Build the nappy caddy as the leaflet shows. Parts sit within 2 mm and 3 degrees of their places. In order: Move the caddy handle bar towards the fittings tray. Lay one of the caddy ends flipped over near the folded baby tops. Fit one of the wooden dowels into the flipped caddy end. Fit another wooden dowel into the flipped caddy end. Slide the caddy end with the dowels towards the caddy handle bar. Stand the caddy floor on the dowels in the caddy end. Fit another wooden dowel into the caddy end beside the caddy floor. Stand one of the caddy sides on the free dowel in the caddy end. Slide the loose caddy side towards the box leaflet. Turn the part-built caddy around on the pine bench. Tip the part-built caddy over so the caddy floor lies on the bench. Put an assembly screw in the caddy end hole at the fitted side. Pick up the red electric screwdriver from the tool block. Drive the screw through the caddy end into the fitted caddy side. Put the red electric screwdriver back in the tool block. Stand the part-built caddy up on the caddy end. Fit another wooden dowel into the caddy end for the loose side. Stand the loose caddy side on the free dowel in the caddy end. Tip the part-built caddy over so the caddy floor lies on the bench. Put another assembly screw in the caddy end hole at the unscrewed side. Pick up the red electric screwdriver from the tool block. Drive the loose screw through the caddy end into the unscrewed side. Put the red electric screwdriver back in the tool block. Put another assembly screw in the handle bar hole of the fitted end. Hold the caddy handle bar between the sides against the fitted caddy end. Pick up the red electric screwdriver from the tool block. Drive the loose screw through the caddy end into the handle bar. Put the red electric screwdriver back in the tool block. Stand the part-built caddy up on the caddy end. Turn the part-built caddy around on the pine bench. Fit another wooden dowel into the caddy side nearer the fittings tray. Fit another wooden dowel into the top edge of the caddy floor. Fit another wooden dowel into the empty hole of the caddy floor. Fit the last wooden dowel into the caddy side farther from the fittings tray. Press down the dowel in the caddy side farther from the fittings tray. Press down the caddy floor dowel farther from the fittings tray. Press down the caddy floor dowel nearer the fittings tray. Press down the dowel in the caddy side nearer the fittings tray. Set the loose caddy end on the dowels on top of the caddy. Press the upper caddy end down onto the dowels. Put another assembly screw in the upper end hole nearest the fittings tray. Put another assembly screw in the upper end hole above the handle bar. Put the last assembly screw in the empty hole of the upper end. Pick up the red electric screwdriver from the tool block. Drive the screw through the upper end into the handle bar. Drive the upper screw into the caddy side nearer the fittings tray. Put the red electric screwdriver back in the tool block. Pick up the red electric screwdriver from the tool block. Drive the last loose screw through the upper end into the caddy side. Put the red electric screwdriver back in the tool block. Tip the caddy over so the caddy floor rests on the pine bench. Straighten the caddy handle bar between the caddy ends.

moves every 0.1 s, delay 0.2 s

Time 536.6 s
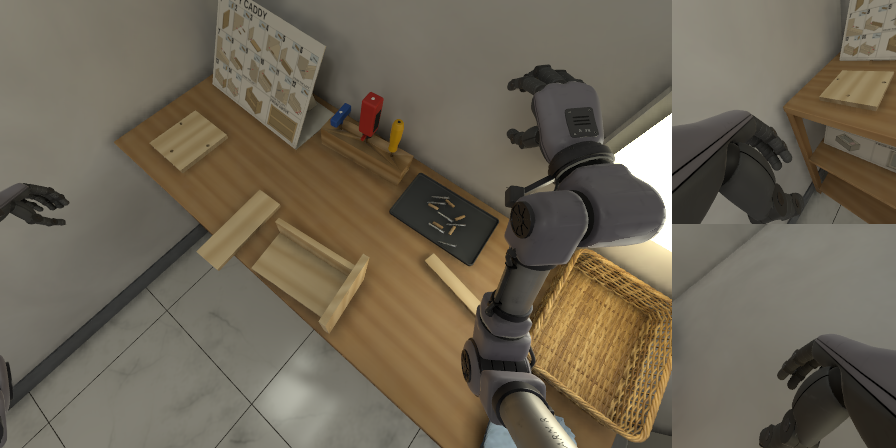C566 R571590336505567574492427567072t515503626i525592627m505588627r488559612l468564607e565643240 L330659329527596508529500404036t515479625i523428625m505428625r487427622l466427609e372611236 E500566

Rl501495476
Rr500500493l500500492
Rl500500495
Rl500501496
hold
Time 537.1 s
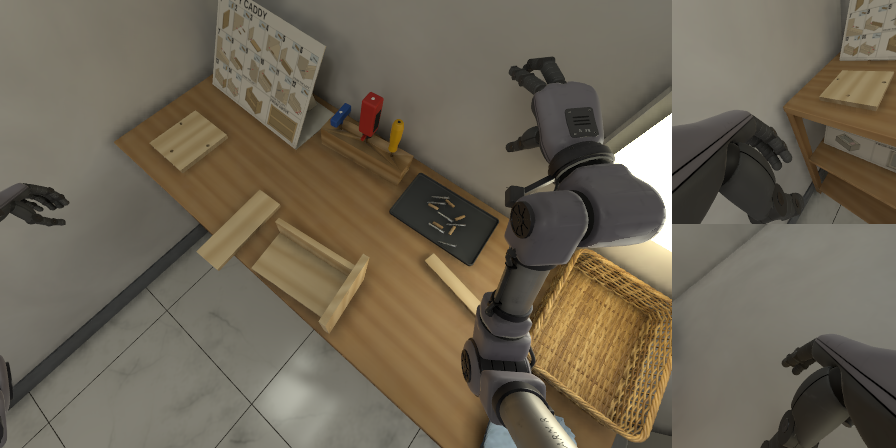C566 R571590336505567574492427567096t515489623i526606624m505606625r489540567l473537563e565643240 L330659329527596508529500404036t515479625i523428625m505428625r487427622l466427609e372611236 E500566

hold
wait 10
R500501500t500502501i500497501 L502499501
R502509500497501500500t500509502i499494501m500496500 L509493507502501501500
R504518499494501501500t500510501i499493501m500495500 L518487514504501503500
R506529498491502501500t500507501i499495500 L528480519507502504500
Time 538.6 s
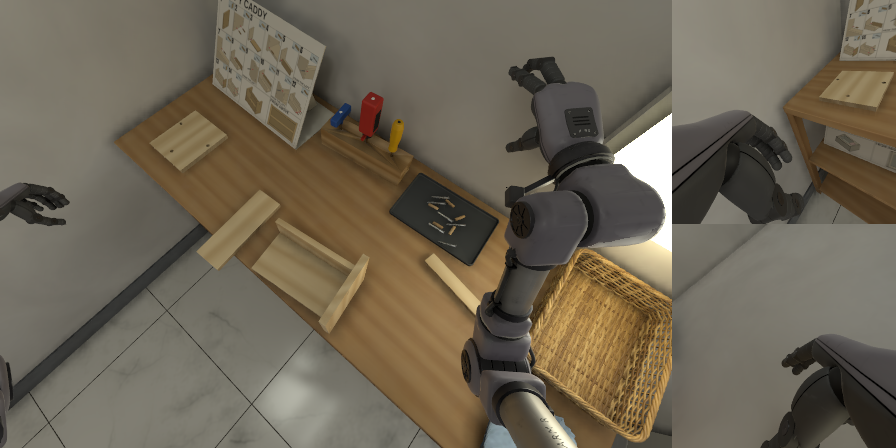C566 R571591336505568573492427568096t515490624i526603625m505606625r489540566l473538560e565643240 L331658330527596509529501404036t515479625i523428625m505428625r487427622l466427609e372611236 E500566

R507537497489502502500t500504500i500496500m500495500 L536476521508503505500
R508541497488502502500t500504500i500495500m500495500 L540471522509503505500
R508541497487502502500i500495500m500495500 L544468522510503506500
R508541498487503501500t500504500i500495500m500495500 L547467520511503506500
R508541497488503501500t500504500i500495500m500495500 L549467518512504506500
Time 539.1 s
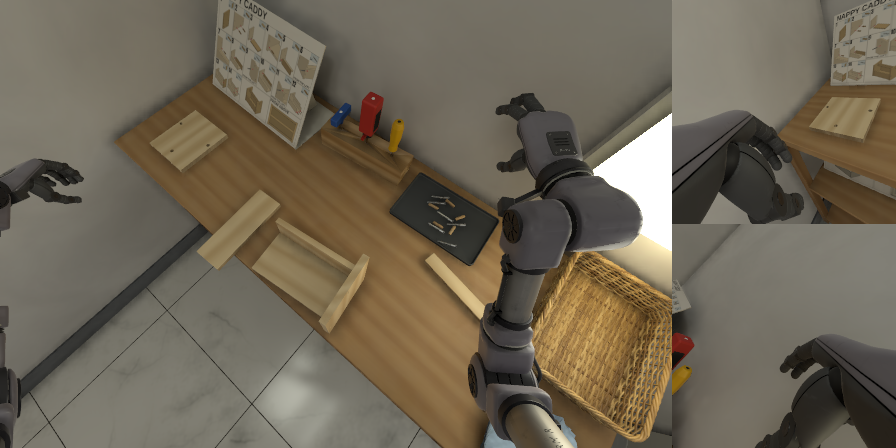C566 R574610334505581559497441581080t515501625i525594625m505598625r489540566l473538560e568646233 L349645340518596522524517404036t515479625i523428625m505428625r487427622l466427609e373616231 E500566

R508542497488503502500t500504500i500495500m500495500 L550465515512504507500
R509542497487502502500t500504500i500495500m500495500 L552464513512504507500
R509541498488502501500t500504500i500495500m500495500 L551465509512504506500
R508542497488502502500t500504500i500495500m500495500 L551464507512504507500
R508542497488503502500i500495500m500495500 L550464502512504507500
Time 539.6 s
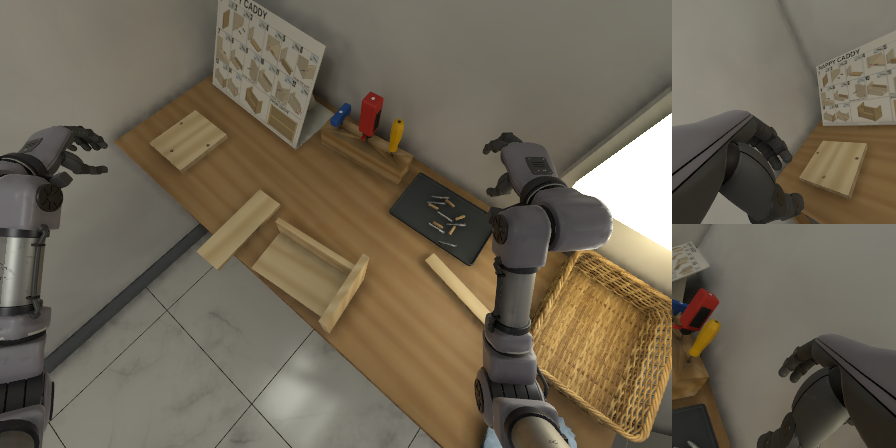C566 R579632332505592539502460592067t515506625i524586625m505590625r489540566l473538560e570647227 L375627348509591541514540409036t515479625i523428625m505428625r487427622l466427609e380624231 E500566

R509541497487503501500t500503500i500495500m500495500 L551465499512504507500
R509542498487503501500t500503500i500495500m500495500 L552464496512504507500
R508542498488502502500t500504500i500495500m500495500 L552464493512504507500
R508540498489502502500t500504500i500495500m500495500 L551464489512504507500
R508537497489502501500t500504500i500495500m500495500 L550465487512504507500
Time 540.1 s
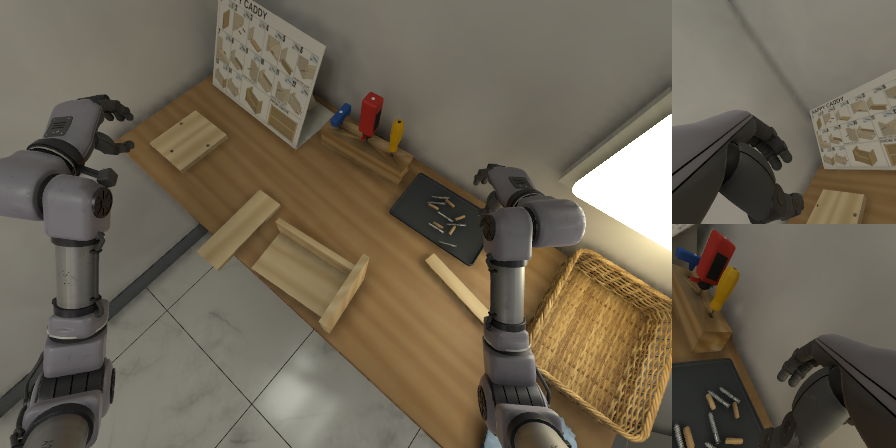C566 R583654330503598518508481598055t515511625i523579625m505583625r489540566l473538560e571648225 L401608347501581559502559419036t515479625i523428625m505428625r487427622l466427609e397635236 E500566

R506531498490502501500t500504500i500495500m500495500 L544469485510504506500
R505526499492502501500t500504500i500495500m500495500 L538473485509504505500
R504521499494501501500t500504500i500495500m500495500 L528480487507503504500
R503516498496501501500t500504500i500495500m500495500 L520486489505502503500
R502508499t500505500i500495500m500495500 L510494494
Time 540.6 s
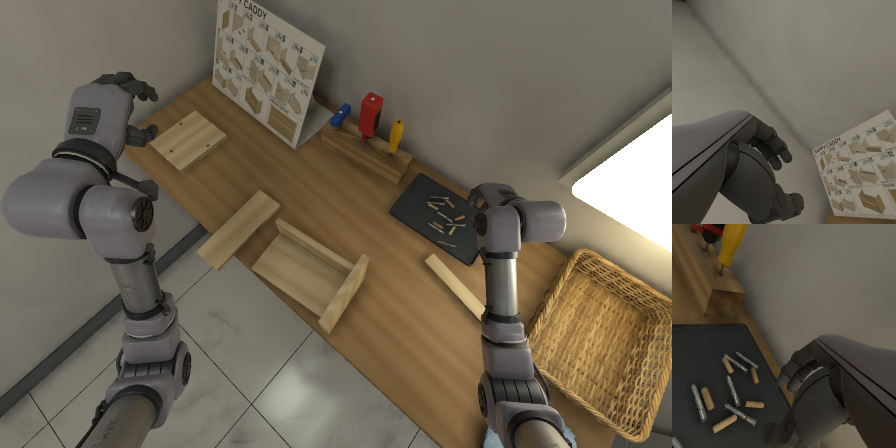C566 R586670328500600502511498599041t515517625i523571625m505575625r489540566l473538560e571647227 L422592340498569573491572432036t515479625i523428625m505428625r487427622l466427609e423643242 E500566

R500503500499500500500t500505500i500495500m500495500
Rt500505500i500495500m500495500 L500500500
Rt500505500i499495500m500495500
Rt500505500i499495500m500495500
Rt500505500i499494500m500495500
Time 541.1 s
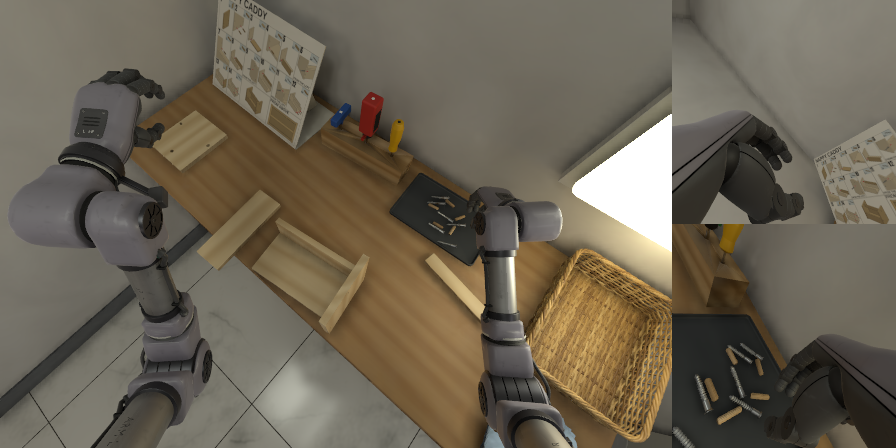C566 R586672328500600500512500599027t515523625i522564625m505567625r489540566l473538560e571647227 L424590338498567574490573433036t515479625i523428625m505428625r487427622l466427609e427643243 E500566

Rt500506500i499494500m500495500
Rt500506500m500495500
Rt500505500m500494500
Rt500506500m500495500
Rt500506500
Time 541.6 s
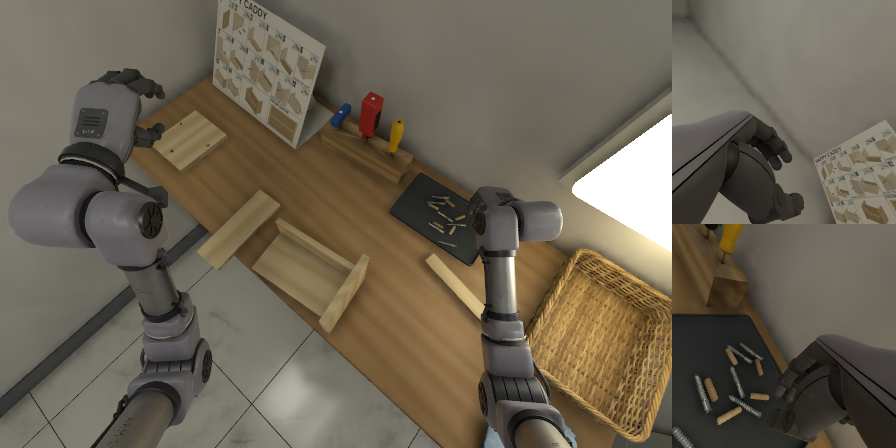C566 R586672328500600500512500599011t515531625i521557626m505560626r489540566l473538560e571647227 L424591338498567574490573433036t515479625i523428625m505428625r487427622l466427609e427643243 E500566

Rt500506499i500498499m500497499
Rt500502500i500500499m500499500
Ri500501500
Rm500501500
Ri500501501
hold
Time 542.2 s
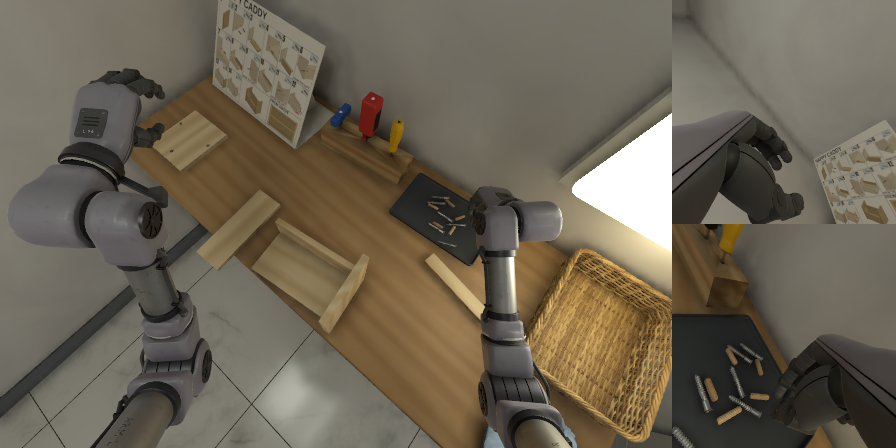C566 R586672328500600500512500599005t515537625i521557626m505556625r489540566l473538560e571647227 L424591338498567574490573433036t515479625i523428625m505428625r487427622l466427609e427643243 E500566

hold
R495502502500506500500
R491504504500512500500
R487505506500515500500
R487506506500517500500
R487506506500518500500
R487506506500517500500
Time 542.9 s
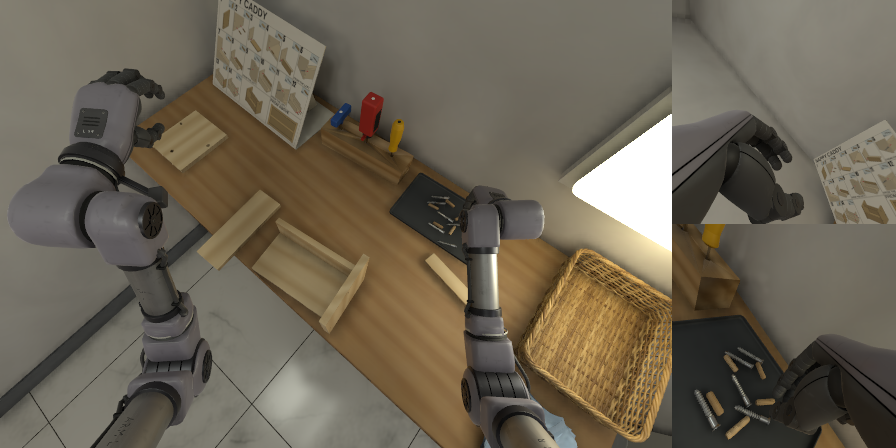C566 R582673330500600500531500595005t515537625i521557626m505556625r489540566l473538560e561648230 L424591338498567574490573433036t515479625i523428625m505428625r487427622l466427609e427643243 E500566

R486506507500517500500
R486506507500517499500
R487509506500516499500
R489512505500514500500
R493516503500509500500 L500500500
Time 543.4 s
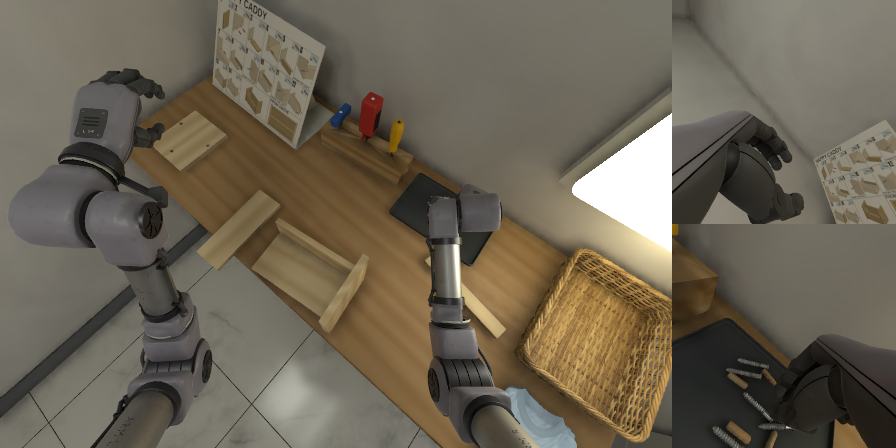C566 R575677333500600500558500582005t515537625i521557626m505556625r489540566l473538560e548647235 L424591338498567574490573433036t515479625i523428625m505428625r487427622l466427609e427643243 E500566

R498516501500504500500
R500511499
hold
hold
hold
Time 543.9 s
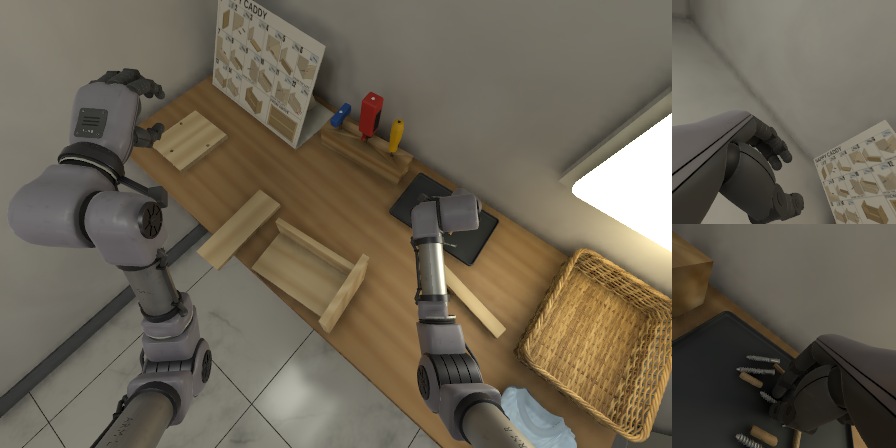C566 R574683334500600500565500576005t515537625i521557626m505556625r489540566l473538560e545647235 L424591338498567574490573433036t515479625i523428625m505428625r487427622l466427609e427643243 E500566

hold
R503501503500506500500
R506501507500512500500
R507500509500515500500
R506499507500513500500t500501499
R504496503500508500500
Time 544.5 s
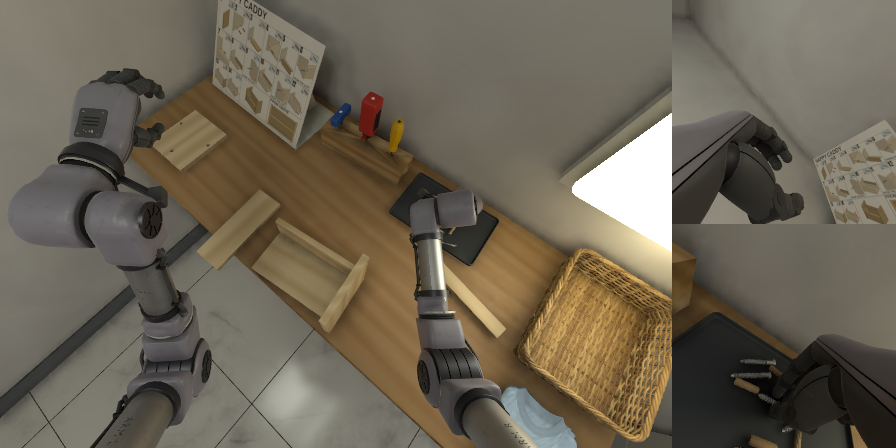C566 R575683336500600500574500567005t515536625i521557626m505557625r489540566l473538560e545645239 L424590338498567574490573433036t515479625i523428625m505428625r487427622l466427609e427643243 E500566

R502492501
R501481500
R500474500
R499480501
hold
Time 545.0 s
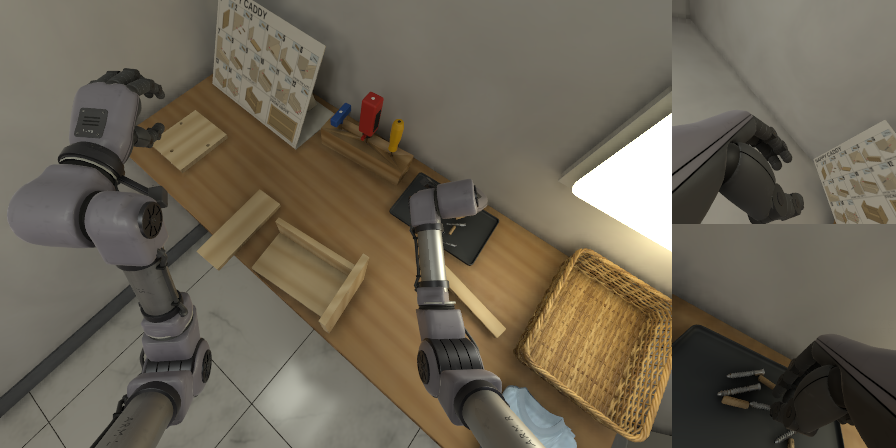C566 R577676337500600500579500562004t515538624i521557626m505557625r489540566l473538560e545643242 L424591338498567574490573433036t515479625i523428625m505428625r487427622l466427609e427643243 E500566

hold
hold
hold
R504499497500493499500
R508498493499485499500
R513498489499478500500
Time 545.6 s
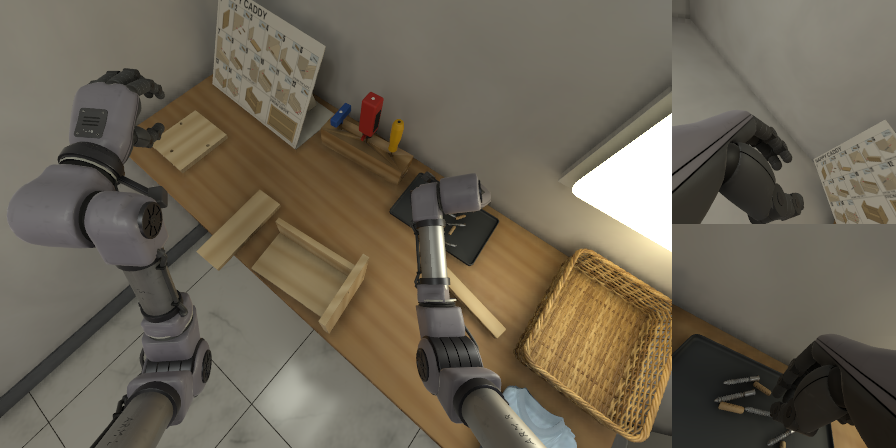C566 R576674337500600500578500562004t515538624i521557626m505557625r489540566l473538560e545644242 L424590338498567574490573433036t515479625i523428625m505428625r487427622l466427609e427643243 E500566

R515497487500473501500
R516497487500471501500
R515497487500471500500
R513497489500474500500
R511497490500478500500
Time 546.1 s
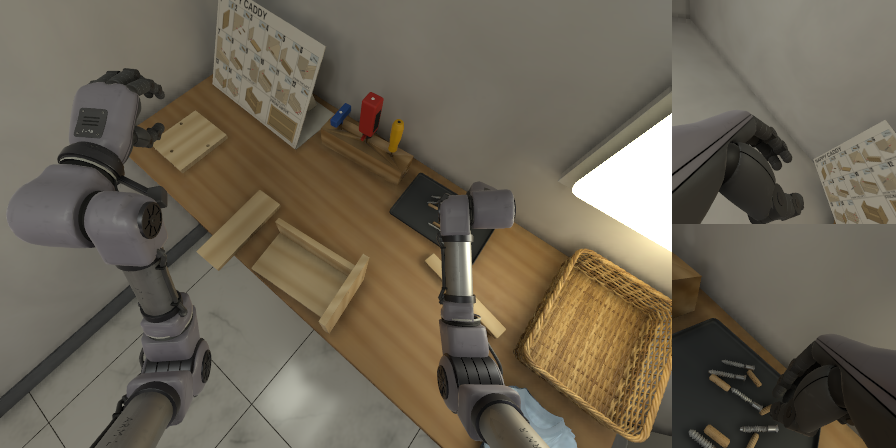C566 R583673331500600499545500589004t515538624i521557626m505557625r489540566l473538560e560648232 L424591338498567574490573433036t515479625i523428625m505428625r487427622l466427609e427643243 E500566

R508497493500483500500
R506498494500487501500
R503499497
hold
R500501500500500500500
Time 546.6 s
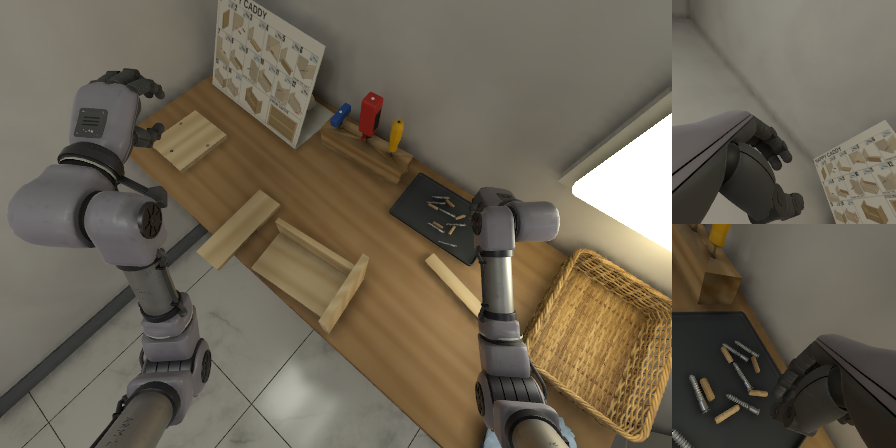C566 R587671327500600500514500599004t515538624i521557626m505557625r489540566l473538560e572647226 L424591338498567574490573433036t515479625i523428625m505428625r487427622l466427609e427643243 E500566

hold
hold
hold
hold
R493506501
R487514502
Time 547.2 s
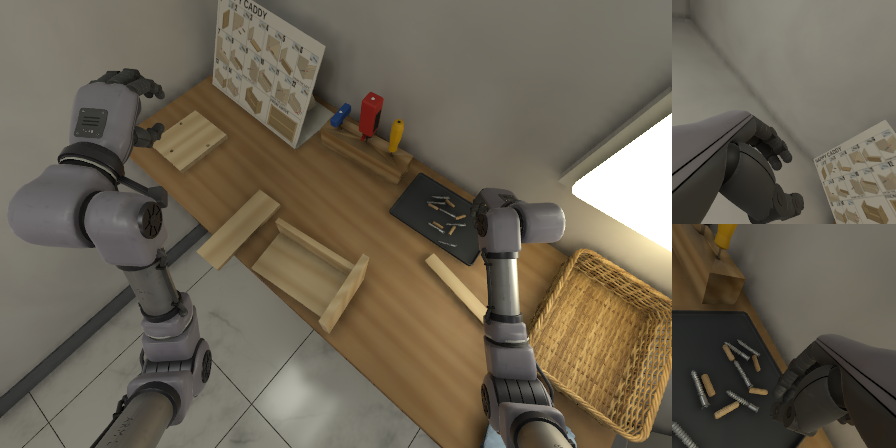C566 R588672326500600500513500599004t515538624i521557626m505557625r489540566l473538560e572647226 L424591338498567574490573433036t515479625i523428625m505428625r487427622l466427609e427643243 E500566

R485520502
R488522501
R494519500
R498516500
R500508500
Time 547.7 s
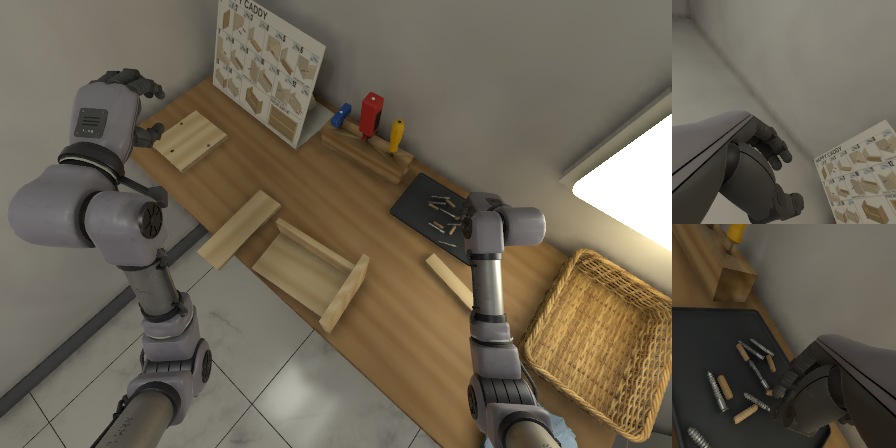C566 R582680327500600500514500599004t515538624i521557626m505557625r489540566l473538560e565649226 L424591338498567574490573433036t515479625i523428625m505428625r487427622l466427609e427643243 E500566

hold
R500500500
hold
hold
hold
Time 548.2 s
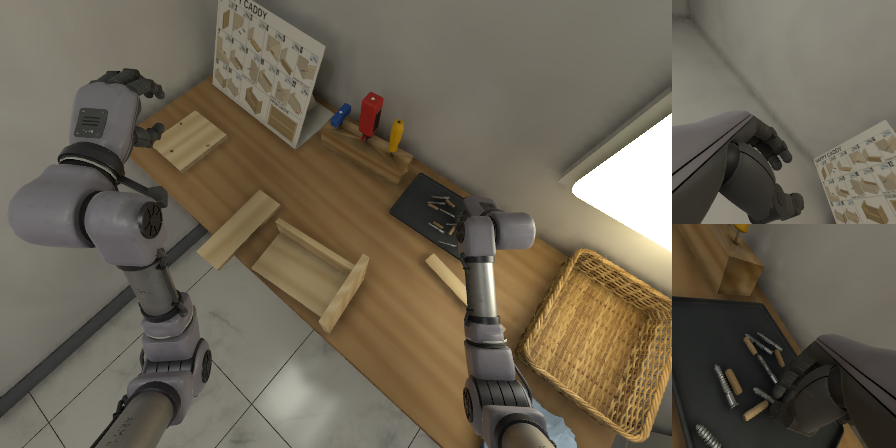C566 R582683327500600500514500599004t515538624i521557626m505557625r489540566l473538560e565649225 L424591338498567574490573433036t515479625i523428625m505428625r487427622l466427609e427643243 E500566

hold
hold
R507500500
R514500499
R519500498
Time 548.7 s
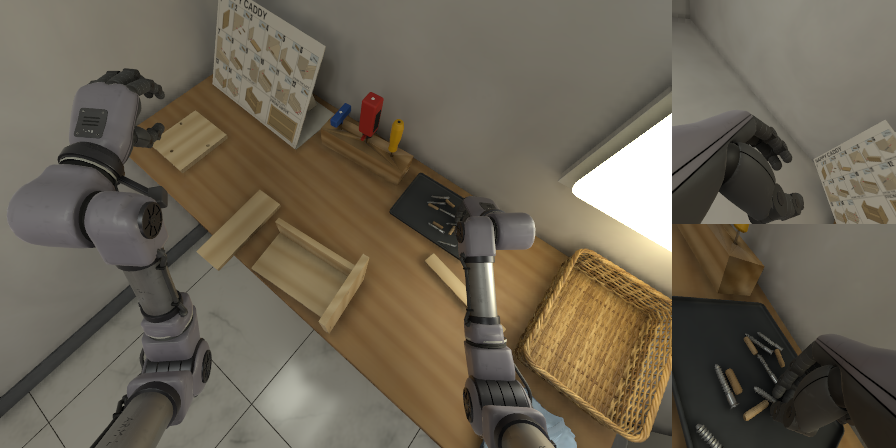C566 R583683327500600500513500599004t515538624i521557626m505557625r489540566l473538560e566649225 L424590338498567574490573433036t515479625i523428625m505428625r487427622l466427609e427643243 E500566

R518500498
R516500498
R513499498
R508496499
R503491499
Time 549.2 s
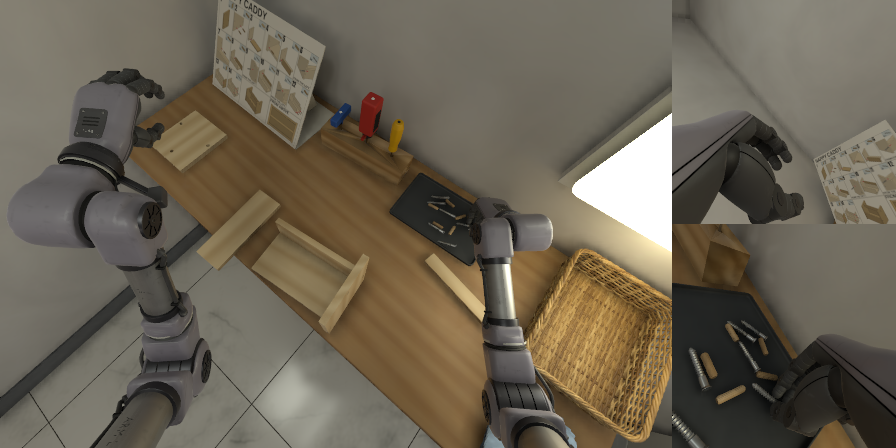C566 R591683326500600500513500599004t515538624i521557626m505557625r489540566l473538560e574648224 L424591338498567574490573433036t515479625i523428625m505428625r487427622l466427609e427643243 E500566

R500481500
R500475500
R500481500
R500492500
R500499500
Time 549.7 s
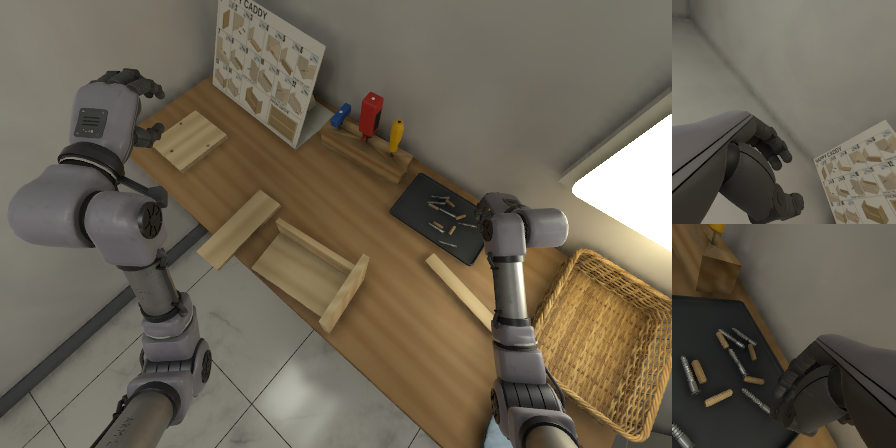C566 R592674326500600500514500599004t515538624i521557626m505557625r489540566l473538560e576647224 L424591338498567574490573433036t515479625i523428625m505428625r487427622l466427609e427643243 E500566

hold
hold
hold
R500489500
R500477500
R500464501
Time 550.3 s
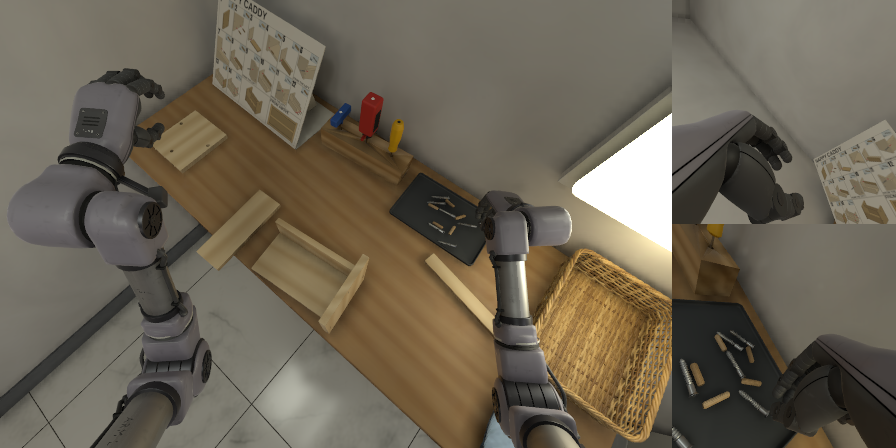C566 R592674326500600500514500599004t515538624i521557626m505557625r489540566l473538560e577646225 L424591338498567574490573433036t515479625i523428625m505428625r487427622l466427609e427643243 E500566

R500459500
R500460500
R501466500
R500475500
R500481500
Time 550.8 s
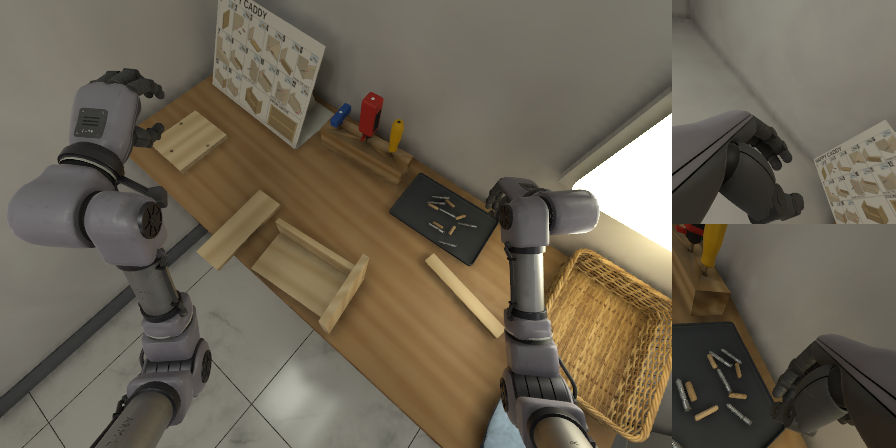C566 R592656326500600500514500599004t515538624i521557626m505557625r489540566l473538560e581643230 L424591338498567574490573433036t515479625i523428625m505428625r487427622l466427609e427643243 E500566

R500490500
R500496500
hold
hold
Rt500500501
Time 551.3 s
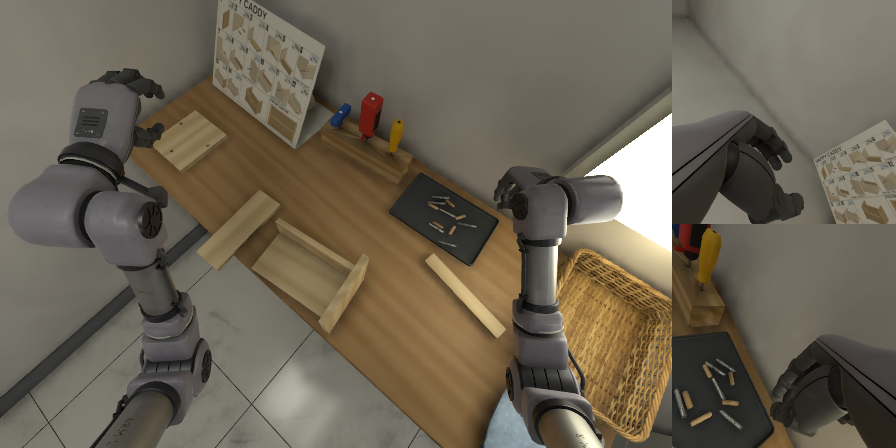C566 R592649326500600500514500599004t515538624i521557626m505557625r489540566l473538560e582642232 L424591338498567574490573433036t515479625i523428625m505428625r487427622l466427609e427643243 E500566

Rt500495502i501507502m500497498
Rt499480503i502522503m500488485
Rt499463501i503538501m500483466
Rt500457498i504540497m500490456
Rt501467496m500499465
hold
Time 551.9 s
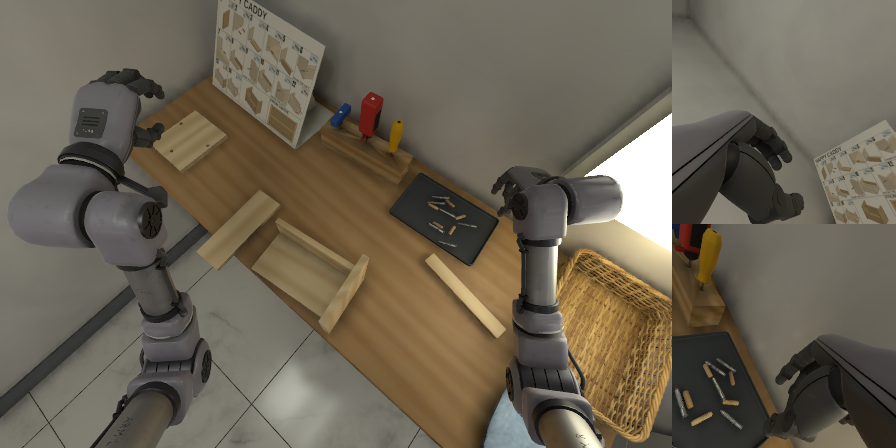C566 R592649326500600500514500599045t514505627i525592628m505540592r489540566l473538560e582642232 L424591338498567574490573433036t515479625i523428625m505428625r487427622l466427609e427643243 E500566

hold
hold
R501512500500505500500t500501500i500496501
R502525499500510500500t499505501i499492501
R502538498500514501500t500508502i499489501
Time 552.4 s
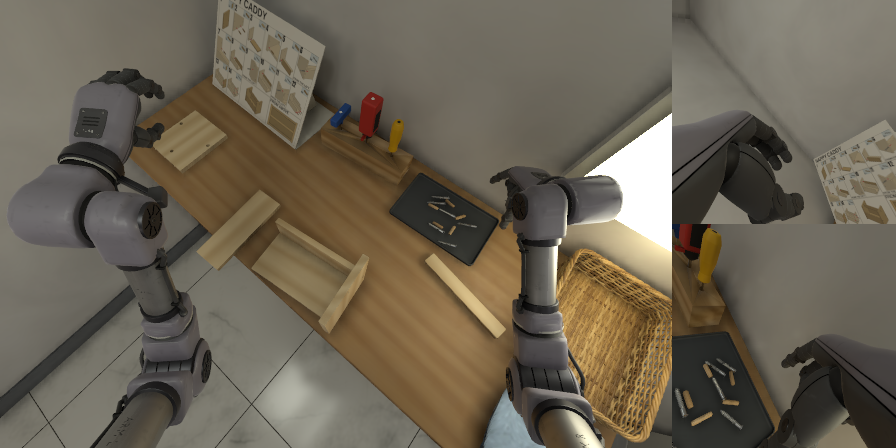C566 R593651326500600500516500599070t515488623i526604625m505543575r489540566l473538560e581642232 L424591338498567574490573433036t515479625i523428625m505428625r487427622l466427609e427643243 E500566

R503544499500516500500t500510501i499489500
R503544499500516500500t500511500i499490495
R502537499501513500500t500511496i499490491
R502528499501510500500t500510492i500490487
R502521499500508499500t500510488i499491488
